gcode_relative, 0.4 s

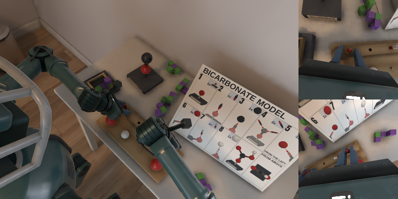R 431 -194 131, 48 -13 -87, -27 -96 -1, 11. L 431 47 44, 59 -17 -79, -28 -96 -1, 34. Base. Camera 133 -298 839, 43 32 -85, 69 -72 7

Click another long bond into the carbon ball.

T1 G91 G1 X0.0 Y0.0 Z0.0 A0.0 B0.0 C0.0 S0.5
T2 G91 G1 X0.0 Y-0.5 Z-0.3 A0.0 B0.0 C0.0 S0.4
